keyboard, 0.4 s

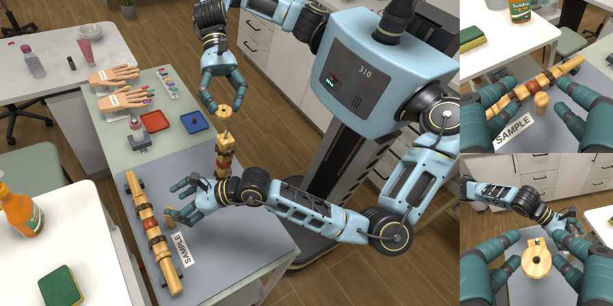R 19 446 500, 19 57 -80, -97 -1 -23, 37, tips 19 -26 131, 19 27 131, -19 28 131, -19 -28 131. L -91 650 352, -82 56 9, 10 0 99, 46, tips 19 31 131, 19 -31 131, -19 -31 131, -19 31 131. Base. Camera 825, 5 78 63, 100 -7 0

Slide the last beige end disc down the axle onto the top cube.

R> w1 middle 0 -1 0 ring 0 1 1 L> a21 f25 w8 q6 l1
